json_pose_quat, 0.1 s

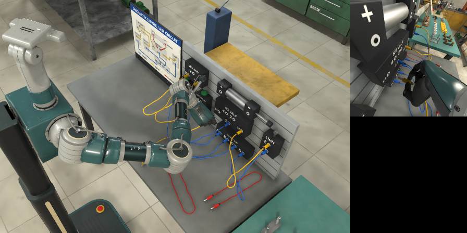R 641 -192 172, 41 8 -91, 2 -100 -8, 0, tips 18 35 106, 19 56 108, 6 46 62, -10 43 55, -23 42 50. Base. Camera -76 -871 1277, 41 53 -74, 79 -61 0
{"arm": {"position": [0.641, -0.192, 0.172], "rotation": [0.041, -0.977, 0.001, -0.210], "gripper": 0.000, "thumb": [0.018, 0.035, 0.106], "index": [0.019, 0.056, 0.108], "middle": [0.006, 0.046, 0.062], "ring": [-0.010, 0.043, 0.055], "little": [-0.023, 0.042, 0.050]}, "base": [0.000, 0.000, 0.000]}

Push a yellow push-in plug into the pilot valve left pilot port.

{"arm": {"position": [0.646, -0.191, 0.171], "rotation": [0.039, -0.976, 0.001, -0.213], "thumb": [0.019, 0.046, 0.100], "index": [0.021, 0.046, 0.102], "ring": [-0.011, 0.043, 0.055], "little": [-0.021, 0.042, 0.051]}}
